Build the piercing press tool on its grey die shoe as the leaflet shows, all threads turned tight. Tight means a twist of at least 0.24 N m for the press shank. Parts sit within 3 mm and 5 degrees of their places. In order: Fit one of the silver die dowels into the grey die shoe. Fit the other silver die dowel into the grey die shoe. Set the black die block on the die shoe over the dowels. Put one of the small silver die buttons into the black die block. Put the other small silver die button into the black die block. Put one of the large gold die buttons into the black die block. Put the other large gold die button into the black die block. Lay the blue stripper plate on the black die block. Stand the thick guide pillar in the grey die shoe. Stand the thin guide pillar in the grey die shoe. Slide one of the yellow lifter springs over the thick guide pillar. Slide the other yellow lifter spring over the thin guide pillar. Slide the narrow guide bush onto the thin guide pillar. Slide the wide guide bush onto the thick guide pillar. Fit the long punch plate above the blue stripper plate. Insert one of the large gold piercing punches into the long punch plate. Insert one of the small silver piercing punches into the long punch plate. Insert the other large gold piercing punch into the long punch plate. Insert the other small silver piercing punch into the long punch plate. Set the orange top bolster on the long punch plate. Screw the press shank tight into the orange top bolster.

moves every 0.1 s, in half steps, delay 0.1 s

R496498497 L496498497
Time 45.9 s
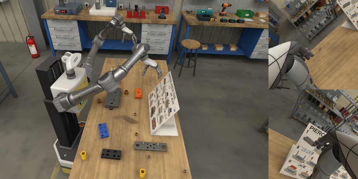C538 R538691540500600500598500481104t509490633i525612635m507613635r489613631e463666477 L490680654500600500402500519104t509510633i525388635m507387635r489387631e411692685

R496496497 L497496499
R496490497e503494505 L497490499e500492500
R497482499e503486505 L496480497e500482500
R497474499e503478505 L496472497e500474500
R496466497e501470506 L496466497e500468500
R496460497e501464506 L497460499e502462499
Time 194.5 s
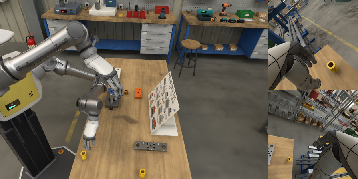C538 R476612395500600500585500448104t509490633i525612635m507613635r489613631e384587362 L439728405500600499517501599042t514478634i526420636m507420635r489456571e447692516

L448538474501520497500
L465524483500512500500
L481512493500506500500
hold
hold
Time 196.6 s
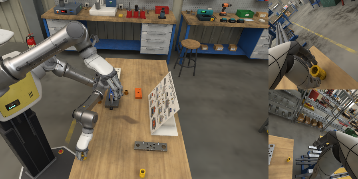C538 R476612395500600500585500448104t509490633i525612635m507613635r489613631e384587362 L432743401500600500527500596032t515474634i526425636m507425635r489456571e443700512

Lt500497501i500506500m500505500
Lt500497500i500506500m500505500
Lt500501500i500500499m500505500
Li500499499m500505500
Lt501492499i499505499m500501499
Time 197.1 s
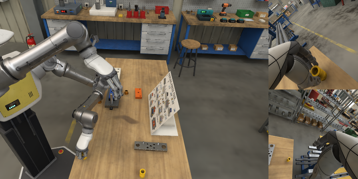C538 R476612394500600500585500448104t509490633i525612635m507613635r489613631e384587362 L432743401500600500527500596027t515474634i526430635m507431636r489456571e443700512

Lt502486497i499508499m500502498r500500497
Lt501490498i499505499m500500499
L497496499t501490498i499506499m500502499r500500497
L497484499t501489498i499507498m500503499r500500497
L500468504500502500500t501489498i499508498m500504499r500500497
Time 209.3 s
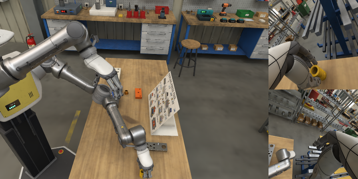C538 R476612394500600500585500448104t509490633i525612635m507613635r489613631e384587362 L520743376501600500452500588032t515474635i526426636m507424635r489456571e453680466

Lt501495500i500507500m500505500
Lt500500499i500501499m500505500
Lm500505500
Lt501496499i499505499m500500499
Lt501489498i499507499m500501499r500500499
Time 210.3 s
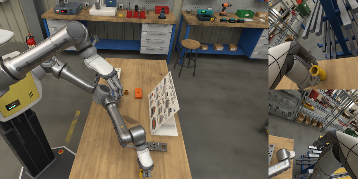C538 R476612394500600500585500448104t509490633i525612635m507613635r489613631e384587362 L520742376501600500452500587024t515471634i526430636m507431635r489456567e454680467

L480436550500484500500t501487497i499509498m500504498r500500497
L471436578500476500500t501486497i498510498m500505498r500499497
L466450596498470501500t501484496i498511497r500499497
L465468606499466503500t501484496m500505498r500499497
L463480607501466502500t501484496
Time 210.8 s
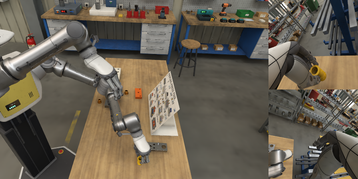C538 R476612395500600500585500448104t509490633i525612635m507613635r489613631e384587362 L514728393502600499435502576023t515470634i526430636m507431635r489455563e457681495

L463484607503466501500t501484496r500499498
L463484607501464502500t501484496r500498499
L462484610502464504500t501484496
L462484610502464504500t501484496e478494584
L464484609503464501500t501484496e477488580
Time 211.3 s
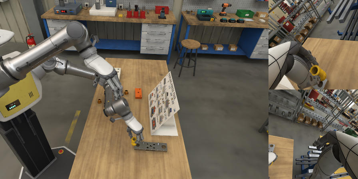C538 R476612394500600500585500448104t509490633i525612635m507613635r489613631e384587362 L506724419501600499416502554023t515470634i526430636m507431635r489453560e452684517

L464484609503464501500t501484496
L464484609504464503500t501484496
L464484609502464504500t501484496
L464482609501464502500t501484496
L462484610503464501500t501484496
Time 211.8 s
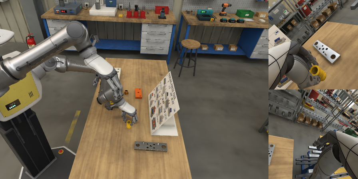C538 R476612394500600500585500448104t509490633i525612635m507613635r489613631e384587362 L496720451501600499402501521023t515470634i526430636m507431635r489453560e441679543

L462484610503464501500t501484496
L464484609503464501500t501484496e460460568
L464482609503464501500t501484496
L464482609504464503500t501484496
L462484610502464504500t501484496
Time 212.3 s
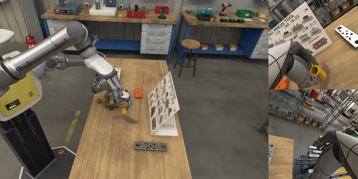C538 R476612395500600500585500448104t509490633i525612635m507613635r489613631e384587362 L487716479501600499401501488023t515470634i526430636m507431635r489453560e429668563

L462484610501464502500t501484496
L463482611503464501500t501484496
L463482611503462501500t501484496e444422549
L462482610503462501500t501484496e438434546
L463484607503464501500t501484496e432470539
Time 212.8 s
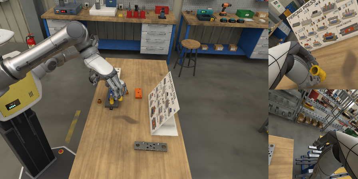C538 R476612395500600500585500448104t509490633i525612635m507613635r489613631e384587362 L478712508501600499410500457023t515470634i526430636m507431635r489453560e412650578

L464484609503464501500t501484496
L463484611503464501500t501484496
L463484611503464501500t501484496
L461484612503462501500t501484496
L462488610503462501500t501484496
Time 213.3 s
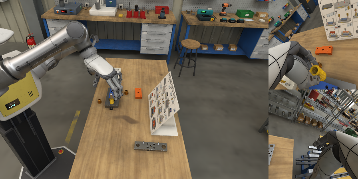C538 R476612395500600500585500448104t509490633i525612635m507613635r489613631e384587361 L470708537500600499428500430023t515470634i526430636m507431635r489453560e389656588

L463492607504464500500t501484496
L470500590504470500500t501484496e452514507
L478512560503480501500t501484496e471504505
L486514531503488501500t501484496
Lt501484496
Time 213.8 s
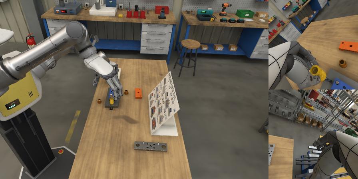C538 R476612395500600500585500448104t509490633i525612635m507613635r489613631e384587362 L463709559500600500448500415023t515470634i526430636m507431635r489453560e376660590

Lt501484496
Lt501484496
Lt501484496
L495498503499500498500t501484496
L494502505497500495500t501484496
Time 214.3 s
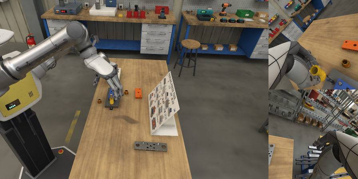C538 R476612394500600500585500448104t509490633i525612635m507613635r489613631e384587362 L462709560500600501449501414023t515470634i526430636m507431635r489453560e376660590

L493508503498500492500t501484496
L494514501498500492500t501484496
L494526501t501484496
L496538502t501484496
L498550501t501484496
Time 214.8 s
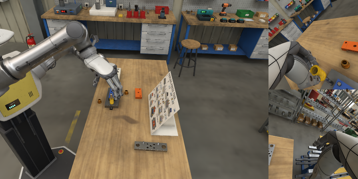C538 R476612395500600500585500448104t509490633i525612635m507613635r489613631e384587362 L462714560505600499449502414023t515470634i526430636m507431635r489453560e372664590

L497560499t501484496e500520496
L497566499t501484496e502522495
L497566499t501484496e502524495
L496556497t501484496
L495540498499500498500t501484496
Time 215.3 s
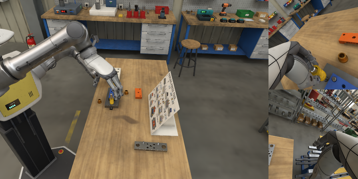C538 R476612395500600500585500448104t509490633i525612635m507613635r489613631e384587362 L462731561505600499449502414023t515470634i526430636m507431635r489453560e373670588

L495524498t501484496
Lt501484496
Lt501484496
Lt501484496m500504499
Lt501484496
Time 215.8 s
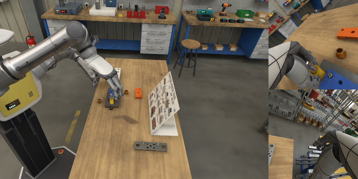C538 R476612395500600500585500448104t509490633i525612635m507613635r489613631e384587362 L462736560505600499449502414023t515470634i526430636m507431635r489453560e372672587

Lt501492498i499506498m500502499
L498498501t500501500i500501500m500500499
Li500499500
Lm500499500
Lt500500499i500499500
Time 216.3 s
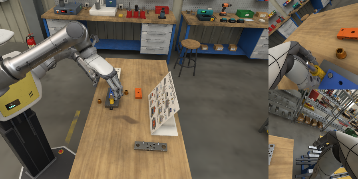C538 R476612395500600500585500448104t509490633i525612635m507613635r489613631e384587362 L462736560505600499449502414026t515473635i527429636m507430634r489453560e372673587

Lt500501500i500499500m500498500
Lt499504500i499495500m500495500
Lt499507500i499491499m500491500r500502505
hold
Lm500495501r500501506
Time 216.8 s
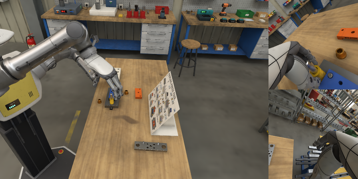C538 R476612395500600500585500448104t509490633i525612635m507613635r489613631e384587362 L462736561505600499449502414037t514476634i526422636m507423635r489455563e372672587

L496492497i500499500r500501506
L496482497t499504500r500501505
L497462499
L498442501t500499500r500501502e506470508
L497428499t500499500
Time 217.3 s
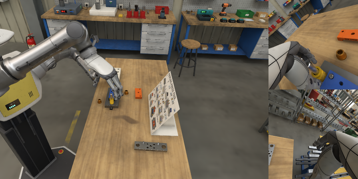C538 R476612394500600500585500448104t509490633i525612635m507613635r489613631e384587362 L462732560506600499449502414044t514480634i526420636m507420636r489456570e372671588

L497424499
L497434499
L497452499
L497474499e508484503
Le505488502
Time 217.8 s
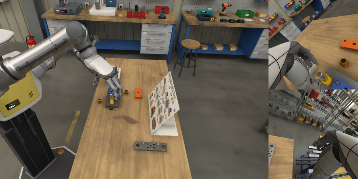C538 R476612394500600500585500448104t509490633i525612635m507613635r489613631e384588362 L462715560506600499449502414043t514479634i526420636m507420636r489457571e372664590

L497496499
hold
hold
B500499503
B501496513
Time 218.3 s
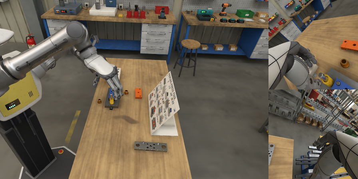C538 R476612395500600500585500448104t509490633i525612635m507613635r489613631e384587362 L462715560505600499449502414043t514479634i526420636m507420636r489457571e372663590

B503491528
B505486542
B506483554
B507480563
B508478570
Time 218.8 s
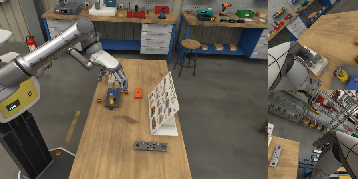C538 R481612410500600500592500460104t509490633i525612635m507613635r489613631e397587366 L444714573506600500462502408043t514479634i526420636m507420636r489457571e347663589

B508476574
B508477574
B508478571
B507480565
B506482556
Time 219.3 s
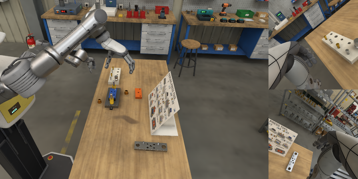C538 R485612442500600500599500486104t509490633i525612635m507613635r489613631e415587377 L406715589506600501487502401043t514479634i526420636m507420636r489457571e309663579

B505486544
B503490530
B501495515
hold
hold
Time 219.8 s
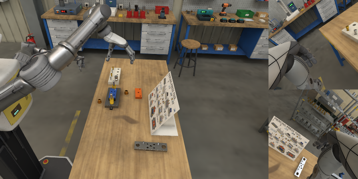C538 R484612456500600500600500498104t509490633i525612635m507613635r489613631e421587382 L388715592505600502499502400043t514479634i526420636m507420636r489457571e296663573

L497498499
hold
hold
hold
hold
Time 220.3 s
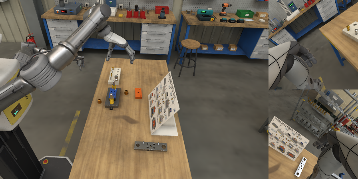C538 R484612456500600500600500498104t509490633i525612635m507613635r489613631e421587382 L389715593505600502499502400043t514479634i526420636m507420636r489457571e296663573

hold
L502500490500506500500i500501500m500501500
L508504480500514500500t501496500i500504500m500504500
L520508468503524501500t500497500i500502500m500502500
L527512456503532501500t501492499i499504499m500504499r500499498
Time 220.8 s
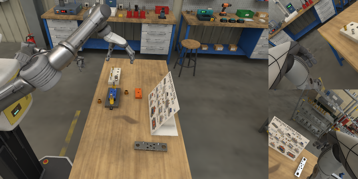C538 R484612456500600500600500498104t509490633i525612635m507613635r489613631e421587382 L390715590505600502492502400039t514477634i526422636m507422636r489457571e296663573

L532514451501536502500t500499500i500501500m500501500r500499500
L533516449500538500500t500499500i500502500m500502500e515488508
L531516449500540500500t500494499i500504499m500504499r500500499
L531514449500540500500t500501500i500501500m499500500r500501500
L533514449500540500500i500499500m500499500
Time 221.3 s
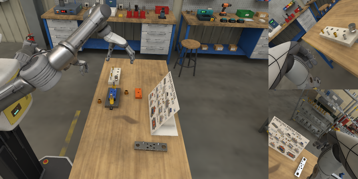C538 R484612456500600500600500498104t509490633i525612635m507613635r489613631e421587382 L399720578504600502459503409029t515471633i525426635m507426635r489456570e300661575

L533516449500540500500t499504501
L533516449500540500500
L533514449500540500500e528490511
L533514449498540501500e535488512
L533516449498538501500e535492512
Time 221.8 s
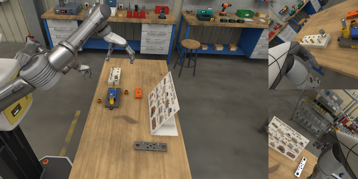C538 R484612456500600500600500497104t509490633i525612635m507613635r489613631e421587382 L408725564503600502429503430034t514475634i526424635m507424635r489457571e307659578

L533516449500538500500e538496510
L533514449500540500500
L533514449498540501500
L533516449498540501500
L533516449498540501500
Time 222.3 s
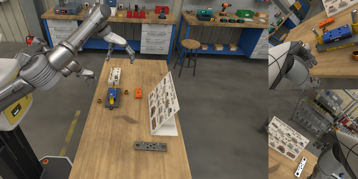C538 R484612456500600500600500498104t509490633i525612635m507613635r489613631e421587382 L417730551501600501409502459034t514475634i526424635m507424635r489457571e318658581

L533514449497540499500
L536514449497540499500
L536514449500540500500
L533514449498538501500
L533514449498538501500
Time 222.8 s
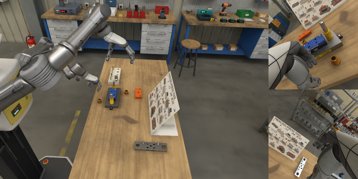C538 R484612456500600500600500497104t509490633i525612635m507613635r489613631e421587382 L427735538500600501400501495034t514475634i526424635m507424635r489457571e330659582

L534514450497538499500
L531512454497538499500
L522508463498528501500
L515504475500518500500
L506502486499510498500
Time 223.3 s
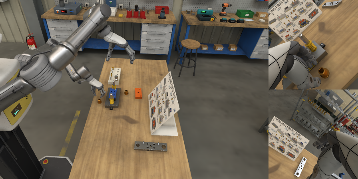C538 R484612456500600500600500498104t509490633i525612635m507613635r489613631e421587382 L434738527500600500403500524034t514475634i526424635m507424635r489457571e340661582

hold
hold
hold
L497506499
L497518499
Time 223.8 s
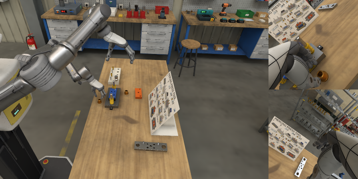C538 R484612456500600500600500498104t509490633i525612635m507613635r489613631e421587382 L435739526500600500404500528034t514475634i526424635m507424635r489457571e342662582

L497530499
L499534498
L499530498
L496520497500500500500
L496510497
